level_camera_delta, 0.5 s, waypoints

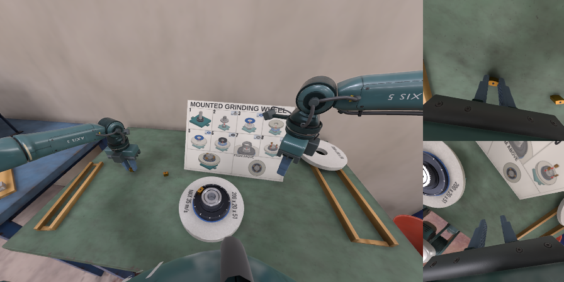R 207 314 277, 1 100 0, 61 -1 79, 30. L -351 483 420, -1 100 0, 100 1 -8, 21. Base. Camera 504, 0 62 78, 100 0 0

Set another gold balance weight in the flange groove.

R500500500500499501500 L533461485500511500490 B500500500
